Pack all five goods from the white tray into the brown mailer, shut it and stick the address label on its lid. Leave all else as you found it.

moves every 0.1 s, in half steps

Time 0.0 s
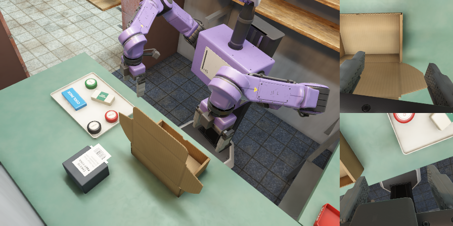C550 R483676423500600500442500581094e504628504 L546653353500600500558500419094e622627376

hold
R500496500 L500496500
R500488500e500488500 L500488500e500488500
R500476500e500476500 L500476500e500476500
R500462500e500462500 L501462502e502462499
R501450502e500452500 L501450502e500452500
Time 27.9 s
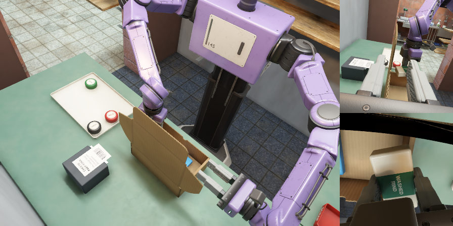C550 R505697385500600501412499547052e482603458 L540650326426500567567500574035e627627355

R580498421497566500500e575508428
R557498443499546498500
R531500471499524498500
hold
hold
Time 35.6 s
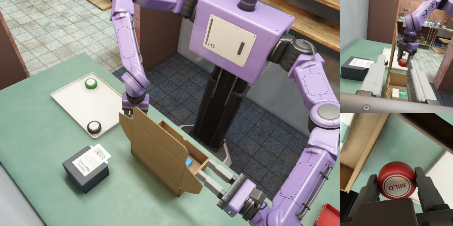C550 R490697396500600501400500505057e473605469 L540650326426500567567500574035e627627355

R613500382499560498500e590508381
R613500382497560500500e598514390
R611500381497560500500e607522398
R611500381497560500500e617536403
R611500381497558500500e626552410
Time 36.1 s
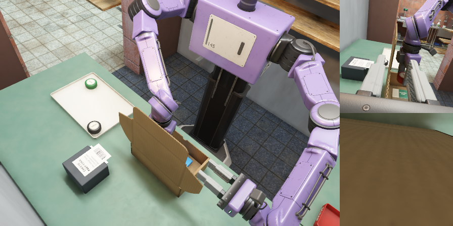C550 R513697371500600501412500547057e494609446 L540650326426500567567500574035e627627355

R606500388497556500500
R577498421497540500500
R540498458
hold
hold
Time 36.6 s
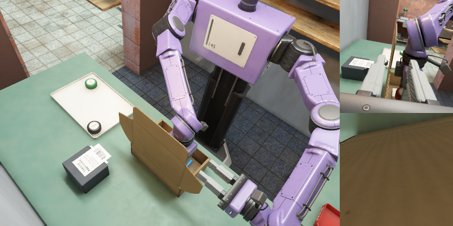C550 R528697356500600500427500568057e512617435 L540650326426500567567500574035e627627355

hold
hold
R502500499
hold
R502500499
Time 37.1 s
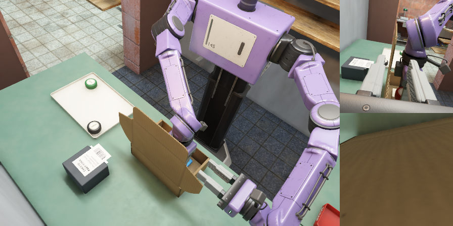C550 R528697356500600500427500568057e512617435 L540650326426500567567500574035e627627355

hold
hold
hold
hold
R501532502
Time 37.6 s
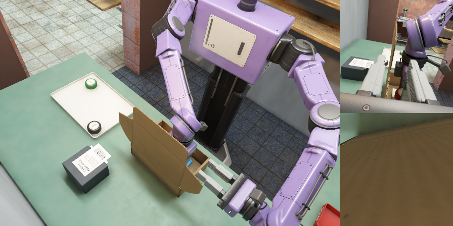C550 R528697356500600500427500568057e512617435 L540650326426500567567500574035e627627355

R501564502
R500590503
R499590498
R500572500
R500552500
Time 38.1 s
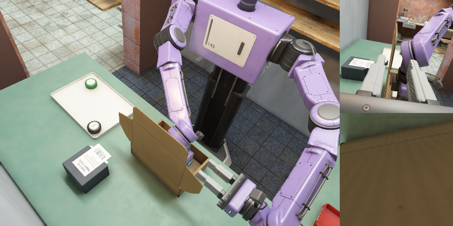C550 R528712356500600500427500568057e515627434 L540650326426500567567500574035e627627355

R501528502
hold
hold
hold
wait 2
R498498501
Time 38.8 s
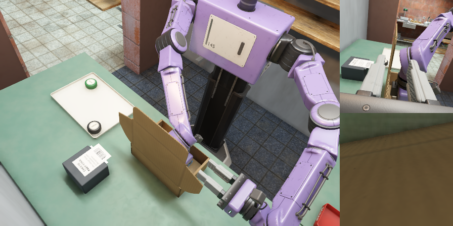C550 R528716356500600500427500568057e516630434 L540650326426500567567500574035e627627355

R496498501
hold
hold
hold
hold
R501500502500500500510
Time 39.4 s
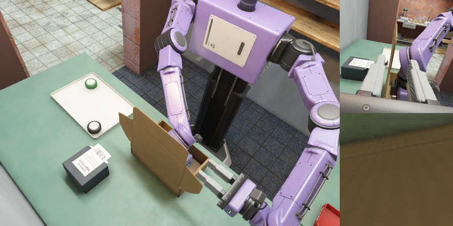C550 R528716356500600500427500568057e516630434 L540650326426500567567500574035e627627355

hold
hold
R500500500
R498472501
R497420503e475446505
R479388518500500500508e449408517
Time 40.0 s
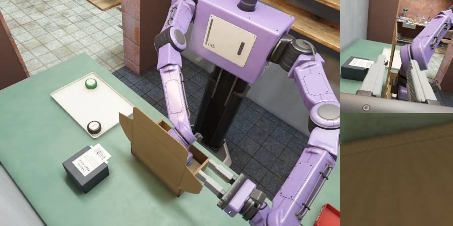C550 R527712357500600500427500568067e514626434 L540650326426500567567500574035e627627355

R448392547e419392538
R417424579e396396557
R394460601e385416575
R382484612e388436585
R379496614e397450591
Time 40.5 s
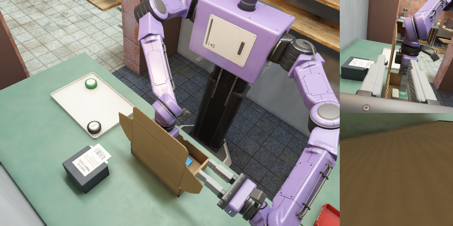C550 R511697371500600499427501568075e494606446 L540650326426500567567500574035e627627355

R379500614e406460596
R381500616503500500500e414470600
R379502617e421478605
R383504619e428486609
R386508622e436492613
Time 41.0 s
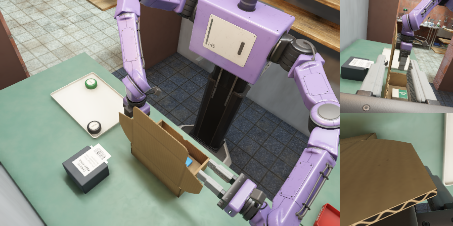C550 R486696395500600499427500568075e476600467 L540650326426500567567500574035e627627355

R388512625e443498618
R392516626e451504621
R395518630e458512623
R395518630e466518624
R395518630e473526626
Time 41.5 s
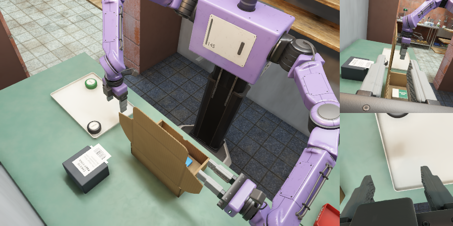C550 R464699421500600499427501568075e466601493 L540650326426500567567500574035e627627355

R395518630e482530623
R395518630e491536621
R396520631e499540619
R395520630e506546611
R395520630e512548603
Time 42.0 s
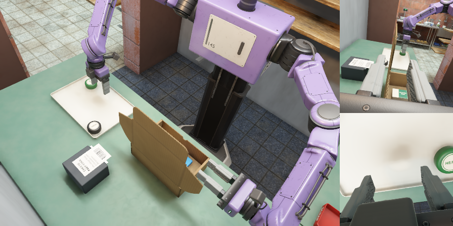C550 R442703447500600499427501568075e464608519 L540650326426500567567500574035e627627355

R395518630e516552592
R414516608e515546569
R446510570e511530543
Re504514517
hold
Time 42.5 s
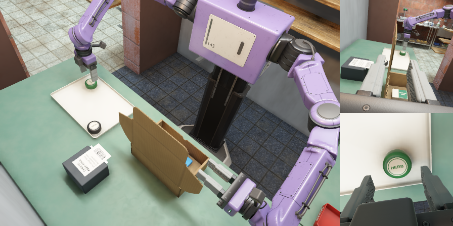C550 R427705466500600499427501568075e466616532 L540650326426500567567500574035e627627355

hold
hold
R498538501
R500574503
R500592503
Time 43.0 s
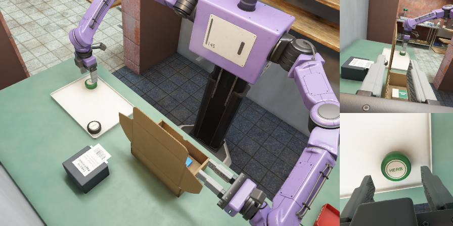C550 R427710467500600500427500568075e465616530 L540650326426500567567500574035e627627355

R500578500500500500497
R500548500
R500522500500500500497
hold
R500500500498500501497
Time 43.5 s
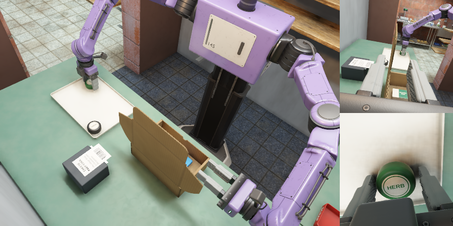C550 R427721467500600501427500568069e463617524 L540650326426500567567500574035e627627355

hold
R500500500500500500497
hold
R503500500500500500497
hold
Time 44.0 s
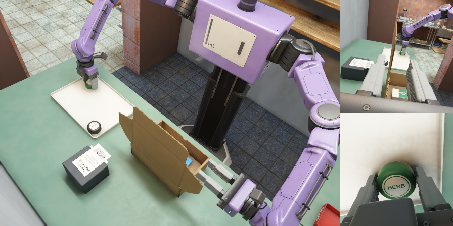C550 R427721467500600500427500568060e463617524 L540650326426500567567500574035e627627355

R500500500500500500497
hold
R500500500500500500497
hold
R502492499
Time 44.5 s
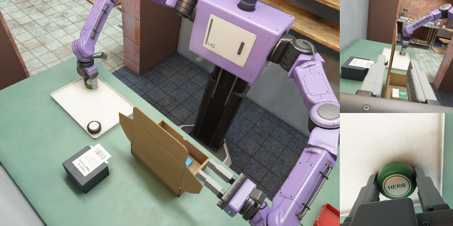C550 R427721467500600500427500568057e463617524 L540650326426500567567500574035e627627355

R506450495500500500497e508496525
R517406486e515490542
R547396457e512478526
R580416431e503466492
R606448406e495454457
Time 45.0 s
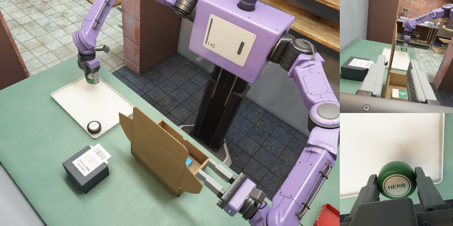C550 R433706461500600500427500568057e465614529 L540650327426500567567500574035e627627355

R616466395e491450431
R619478393e491448413
R620482394e495450402
R621480396e501452394
R623480395e509456387
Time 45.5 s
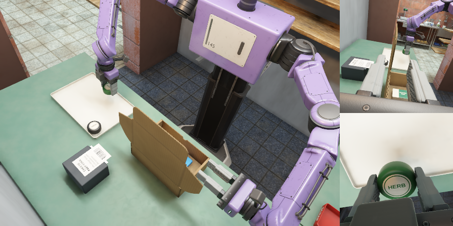C550 R457701439499600501427499568057e464603511 L540650326426500567567500574035e627627355

R622480393e516460384
R620482392e523466380
R620484391e531474379
R622488393e539480377
R623492392e548490375
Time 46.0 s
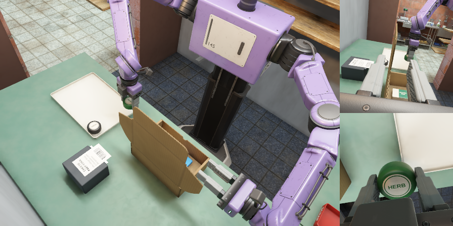C550 R482697417499600501427499568057e469596486 L540650326426500567567500574035e627627355

R623496392e555498377
R623498392e562504381
R623498392e568512386
R623498392e575518391
R622498390e582526396
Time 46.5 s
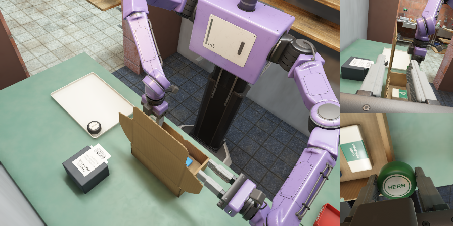C550 R507697395499600501427499568057e482597461 L540650326426500567567500574035e627627355

R623500392e590532402
R623500392e595540408
R623500392e603548414
R617498397e604552424
R587498426e578542449
